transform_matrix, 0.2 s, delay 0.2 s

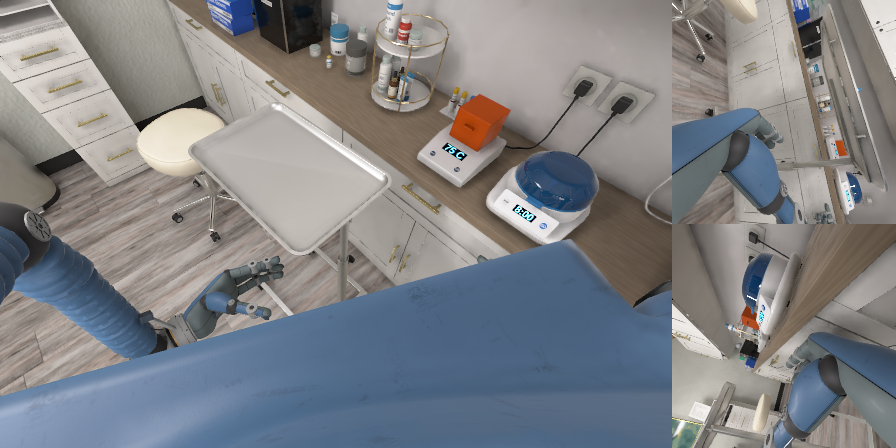R 266 -476 731, 59 80 12, 80 -57 -20, 134, tips 26 -17 196, 32 166 198, 8 120 189, -22 127 192. L 437 65 710, -20 -97 12, -90 23 38, 154, tips 26 17 196, 37 -167 199, 7 -168 200, -22 -169 194. Head -16 56. Camera 85 -23 1470, 54 -15 -83, -27 -96 0
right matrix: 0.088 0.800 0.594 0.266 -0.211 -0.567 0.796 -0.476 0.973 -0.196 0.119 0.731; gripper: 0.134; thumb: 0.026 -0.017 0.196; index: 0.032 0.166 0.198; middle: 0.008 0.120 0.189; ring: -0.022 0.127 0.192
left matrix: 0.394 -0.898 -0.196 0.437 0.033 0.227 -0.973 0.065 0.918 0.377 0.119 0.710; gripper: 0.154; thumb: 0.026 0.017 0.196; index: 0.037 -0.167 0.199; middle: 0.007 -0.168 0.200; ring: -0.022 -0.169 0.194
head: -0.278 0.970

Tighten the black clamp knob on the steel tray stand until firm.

right matrix: 0.087 0.800 0.594 0.266 -0.209 -0.568 0.796 -0.476 0.974 -0.194 0.118 0.731; gripper: 0.110; index: 0.027 0.167 0.197; middle: 0.010 0.070 0.120; ring: -0.018 0.064 0.108
left matrix: 0.393 -0.898 -0.197 0.437 0.033 0.228 -0.973 0.066 0.919 0.376 0.119 0.710
